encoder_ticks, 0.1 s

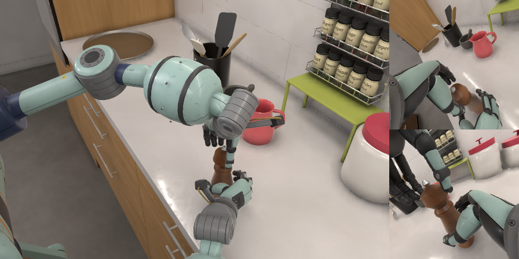R joints 34 28 -33 114 -142 55 -101, 584 -29 997, 14 85 -50, 99 -16 1, 66, tips 15 7 124, 21 88 126, 4 88 125, -12 87 122. L joints 109 -8 -99 59 84 -116 131, 581 -29 1095, 0 0 -100, -31 -95 0, 64, tips 15 -8 125, 21 -87 126, 4 -86 125, -12 -87 122. Torso joints 392. Camera 226 -494 1636, 40 67 -63, 86 -51 0
2432,2372,1672,3349,437,2676,901,66,15,7,124,21,88,126,4,88,125,-12,87,122,3286,1958,922,2721,3006,726,3540,64,15,-8,125,21,-87,126,4,-86,125,-12,-87,122,392

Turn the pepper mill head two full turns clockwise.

2431,2372,1672,3350,437,2676,902,58,15,12,124,21,84,126,4,83,125,-12,82,122,3298,1920,858,2652,3085,725,3598,64,15,-7,124,21,-86,126,4,-86,125,-12,-87,122,392
